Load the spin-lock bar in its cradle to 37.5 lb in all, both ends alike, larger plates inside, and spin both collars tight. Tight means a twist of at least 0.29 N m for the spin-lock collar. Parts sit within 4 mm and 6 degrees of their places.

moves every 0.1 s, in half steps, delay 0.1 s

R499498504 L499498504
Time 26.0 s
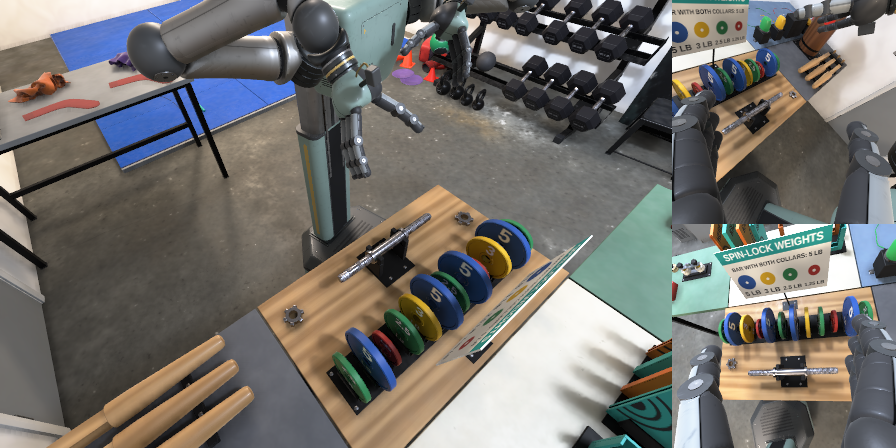C550 R518595372552574457424517437126t500425645i523574647m500574647r477574647e411563409 L554592446463550422409461517126t500576645i523426647m500426647r477426647e635586540

R499492504 L499492504
R499478504e502480498 L499478504e500482500
R499462504e502464498 L499462504e500466500
R499452504e502456498 L499454504e500458500
R499452504e502456500 L499454504e500460500
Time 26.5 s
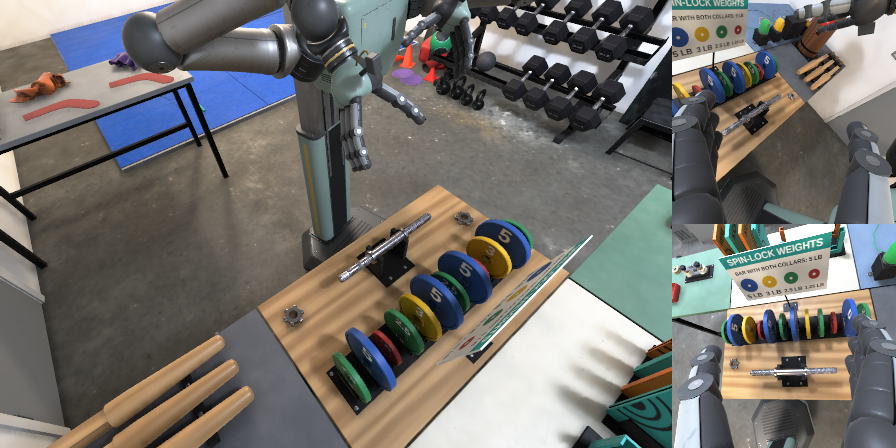C550 R518590372552574457424517437126t500425645i523574647m500574647r477574647e411559410 L554586446463550422409461517126t500576645i523426647m500426647r477426647e635581540

R499460504e502460498 L499460504e500464500
R499474504e499470496 L499474504e502474502
hold
hold
hold
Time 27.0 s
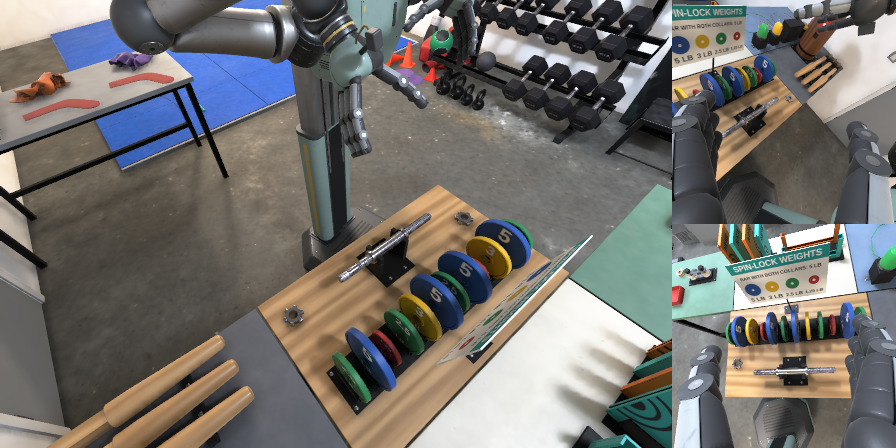C550 R518583372552574457424517437126t500425645i523574647m500574647r477574647e411550409 L553580446463550422409461517126t500576645i523426647m500426647r477426647e635573540

hold
hold
B500498499
B498492497
B495482493
B493472488
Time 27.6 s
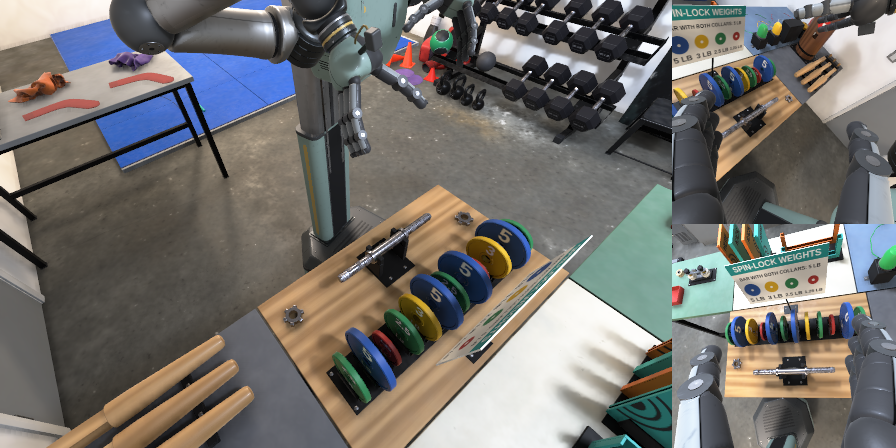C550 R517582371551574456423516438126t500425645i523574647m500574647r477574647e407551408 L552580445463550422410461518126t500576645i523426647m500426647r477426647e632573536

B491463484
B488455481
B486448478
B485445476
B484442475
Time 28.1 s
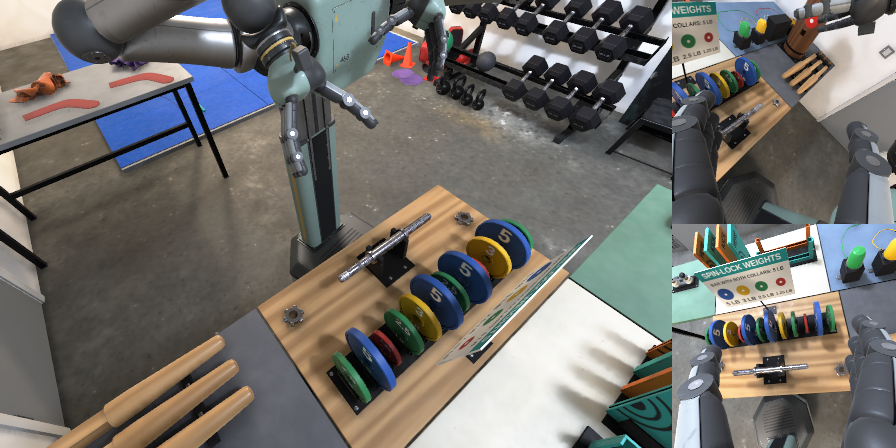C550 R490583357549574453420516443126t500425645i523574647m500574647r477574647e385551402 L530580429458550424411461524126t500576645i523426647m500426647r477426647e617573516

L501498504 B484440474
B484439474
B484441475
B485444476
B487450478
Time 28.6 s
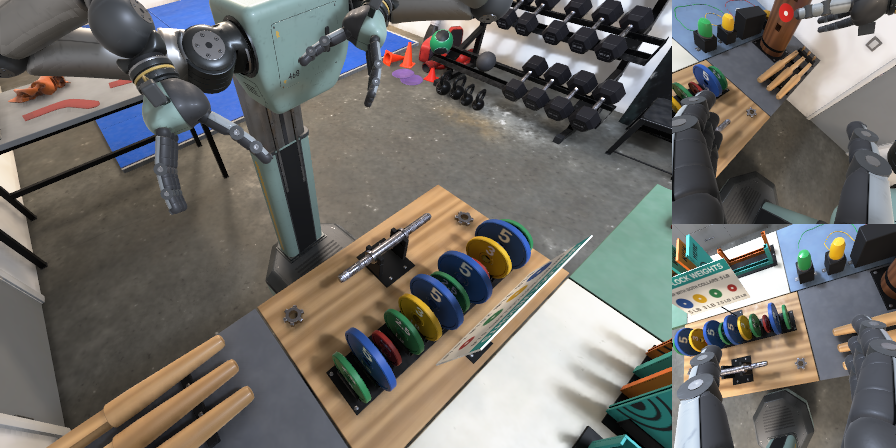C550 R447583339544574449415517451126t500425645i523574647m500574647r477574647e347551394 L494580407451550429414461532126t500576645i523426647m500426647r477426647e589573485

B489457481
B491464484
B493473488
B495482492
B498491496
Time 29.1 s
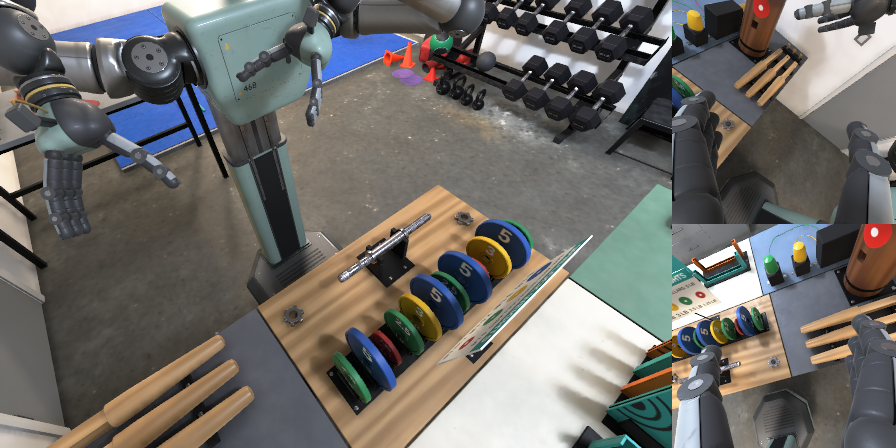C550 R416583329541574446412517457126t500425645i523574647m500574647r477574647e321550390 L467580393446551432416461538126t500576645i523426647m500426647r477426647e569573467

hold
hold
hold
R498498502
hold
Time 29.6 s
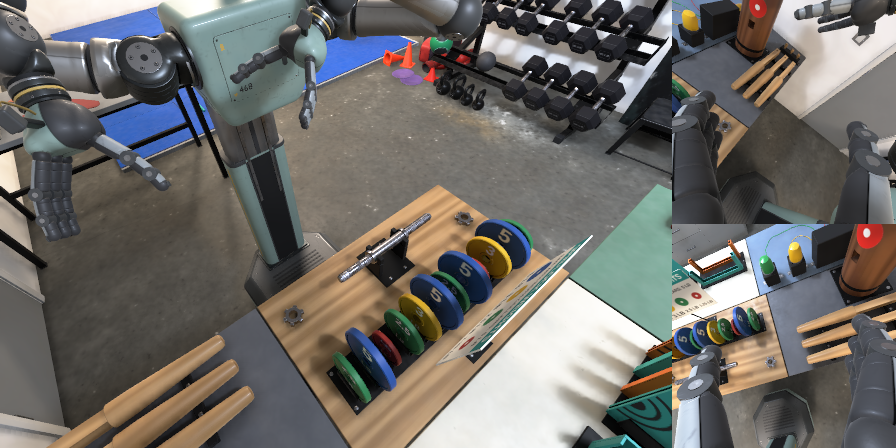C550 R414583329540574446411516457126t500425645i523574647m500574647r477574647e318550390 L466580393446550433416461538126t500576645i523426647m500426647r477426647e567573464

hold
hold
hold
hold
E505500
